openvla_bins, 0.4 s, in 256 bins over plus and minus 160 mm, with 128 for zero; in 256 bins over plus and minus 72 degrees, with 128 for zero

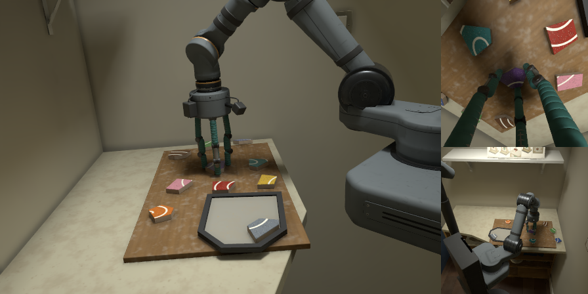R -10 46 982, 9 94 33, 8 32 -94, 57. Base. Camera 1243, -8 -94 -33

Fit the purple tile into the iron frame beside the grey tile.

127 120 125 128 128 128 103 128 128 128
